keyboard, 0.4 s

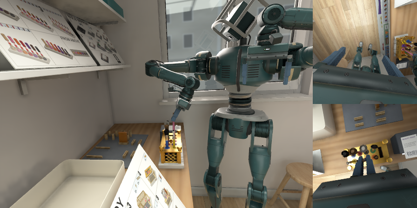R 74 291 821, -47 88 6, 12 0 99, 10. L 377 85 579, 0 100 0, -84 0 54, 110. Base. Camera 517, -2 24 97, 100 6 0

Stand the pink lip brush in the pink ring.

R> d1 f23 l1 x10
